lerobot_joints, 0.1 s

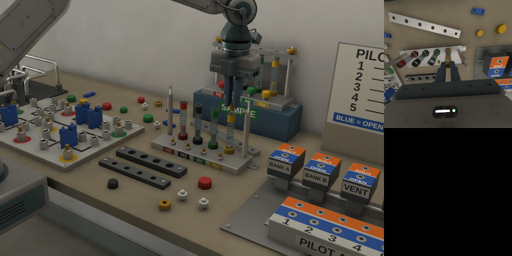R joints 29 40 -21 70 14 72 -50, 524 -398 1009, 0 0 -100, 0 -100 0, 11. Torso joints 491. Base. Camera -357 -849 1369, 77 49 -40, 55 -83 3
{"j1.pos": 28.7, "j2.pos": 40.4, "j3.pos": -21.0, "j4.pos": 70.3, "j5.pos": 14.3, "j6.pos": 71.7, "j7.pos": -49.7, "grip.pos": 10, "t1.pos": 490.6, "forward.pos": 0.0, "left.pos": 0.0, "turn_left.pos": 0.0}

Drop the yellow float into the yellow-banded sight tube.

{"j1.pos": 28.7, "j2.pos": 40.7, "j3.pos": -20.9, "j4.pos": 70.9, "j5.pos": 14.4, "j6.pos": 70.9, "j7.pos": -49.7, "grip.pos": 7, "t1.pos": 490.6, "forward.pos": 0.1, "left.pos": 0.0, "turn_left.pos": 0.0}
